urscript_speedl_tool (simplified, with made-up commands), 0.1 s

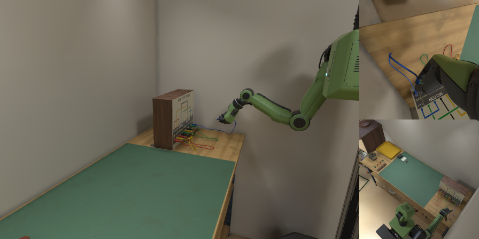R 252 365 1256, -51 38 77, -26 79 -56, 0, tips 11 37 124, 16 58 126, 7 44 66, -10 41 59. Base. Camera 478, 0 28 96, 100 -1 0

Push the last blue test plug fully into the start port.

speedl(in_tool([-0.044, 0.015, 0.024, 0.00, -0.03, 0.01]), a=5)
rq_move(254)
set_thumb([0.000, 0.000, 0.000])
set_index([0.000, 0.000, 0.000])
set_middle([0.000, 0.000, 0.000])
set_ring([0.000, 0.000, 0.000])
set_base([0.000, 0.000, 0.00])
